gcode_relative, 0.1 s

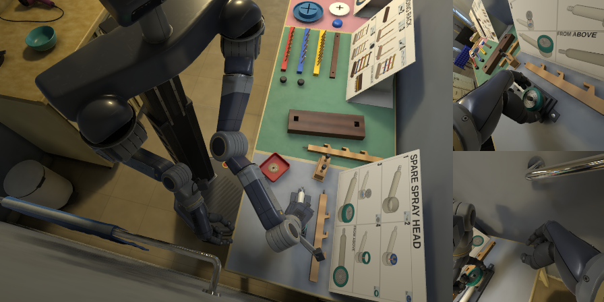R 386 -163 159, 62 45 -64, 58 -81 -1, 10, tips 15 29 124, 15 65 126, 7 43 74, -10 40 66, -22 39 59. L 509 38 57, 0 0 -100, 11 -99 0, 64, tips 15 -7 125, 24 -87 125, 6 -86 126, -10 -40 66, -21 -39 59. Base. Camera 531 -224 1009, -37 26 -89, 69 72 -8

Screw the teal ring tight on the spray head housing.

T1 G91 G1 X0.0 Y0.0 Z0.0 A0.0 B0.0 C0.0 S10.2
T2 G91 G1 X0.0 Y0.0 Z0.0 A0.0 B0.0 C0.0 S64.3
